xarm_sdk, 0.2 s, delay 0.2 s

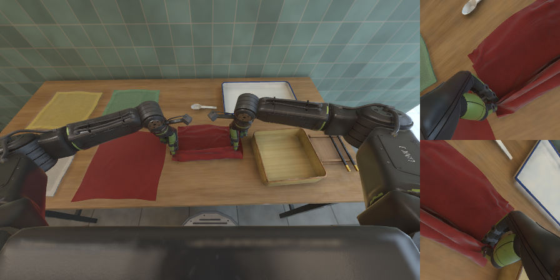R 419 -104 34, -46 -6 -89, 89 1 -46, 0, tips 16 32 123, 23 45 124, 7 45 124, -10 43 56, -22 42 51. L 399 149 25, -47 -5 -88, -88 -1 47, 0, tips 14 -40 125, 24 -50 126, 5 -51 125, -10 -43 56, -22 -42 51. Base. Head 0 57. Camera 93 0 584, 54 0 -84, 0 -100 0
right.set_servo_cartesian([419.0, -103.8, 34.3, -152.5, 2.7, 92.2])
right.set_gripper_position(0)
right.move_thumb(15.7, 31.9, 123.3)
right.move_index(23.1, 45.1, 123.7)
right.move_middle(6.7, 44.5, 124.1)
right.move_ring(-10.0, 43.0, 56.1)
right.move_little(-21.9, 41.9, 50.9)
left.set_servo_cartesian([399.2, 148.9, 24.8, 152.2, -2.1, -88.4])
left.set_gripper_position(0)
left.move_thumb(14.2, -39.8, 124.8)
left.move_index(23.9, -50.5, 125.7)
left.move_middle(5.3, -51.5, 124.8)
left.move_ring(-10.1, -42.8, 55.8)
left.move_little(-22.0, -41.9, 50.9)
base.move(0.0, 0.0, 0.0)
head.move(-0.1, 57.2)

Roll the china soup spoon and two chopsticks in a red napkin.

right.set_servo_cartesian([421.7, -104.1, 35.0, -153.4, 2.7, 91.6])
right.move_thumb(16.7, 43.9, 120.3)
right.move_index(22.1, 41.1, 122.7)
right.move_middle(5.7, 41.5, 122.1)
right.move_ring(-10.2, 43.2, 56.0)
right.move_little(-21.6, 41.9, 50.9)
left.set_servo_cartesian([401.9, 148.5, 25.3, 153.1, -2.2, -87.9])
left.move_thumb(16.2, -56.9, 118.8)
left.move_index(21.9, -43.5, 122.7)
left.move_middle(5.3, -45.5, 121.8)
left.move_ring(-10.2, -42.5, 56.0)
left.move_little(-21.3, -41.2, 51.2)
base.move(0.1, -0.1, 0.0)
